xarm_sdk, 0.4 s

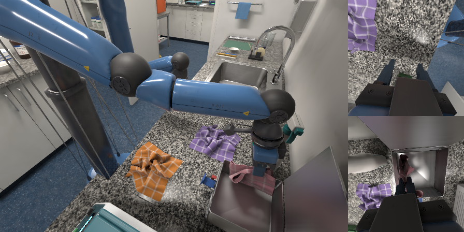R 751 -107 152, 19 -2 -98, 5 -100 3, 8. L 407 165 91, 4 -1 -100, -100 8 -4, 60. Base. Camera 614 -431 580, -28 70 -66, 93 38 1
right.set_servo_cartesian([751.2, -107.3, 151.7, 178.3, -10.7, 3.0])
right.set_gripper_position(73)
left.set_servo_cartesian([407.5, 164.8, 91.0, -177.9, -0.3, -94.5])
left.set_gripper_position(546)
base.move(0.0, 0.0, 0.0)

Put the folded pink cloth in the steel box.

right.set_servo_cartesian([750.4, -138.9, 97.3, 177.7, -15.3, 3.2])
right.set_gripper_position(46)
left.set_servo_cartesian([407.6, 164.5, 91.0, -177.9, -0.3, -94.5])
base.move(0.1, 0.0, 0.0)
